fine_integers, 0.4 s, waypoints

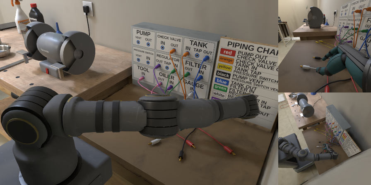R 438 -165 75, -54 46 -70, 57 82 10, 16, tips 13 19 105, 12 59 106, 6 36 62. Base. Camera -118 -407 550, 69 51 -51, 59 -81 -1
43776,-16539,7541,-6673,-22941,-4048,1598,1275,1926,10480,1237,5939,10578,563,3629,6173,0,0,0

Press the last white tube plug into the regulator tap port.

39742,-12284,3072,-4686,-23281,-3262,1633,1262,1933,10479,1227,5914,10576,561,3649,6128,5,-2,-2
